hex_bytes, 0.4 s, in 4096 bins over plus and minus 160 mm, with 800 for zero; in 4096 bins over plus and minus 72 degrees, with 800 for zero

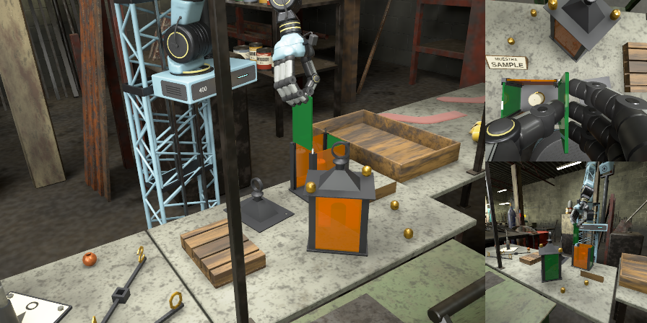R 142 381 1222, 11 91 -39, -88 -10 -46, 0, tips 0 -13 175, 30 9 177, 0 9 178, -30 9 177. Base. Camera 1486, -3 42 90, 100 6 0

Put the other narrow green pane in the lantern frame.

7CF7F88698057F3800FFF800800800800800800800800800800800800800800800
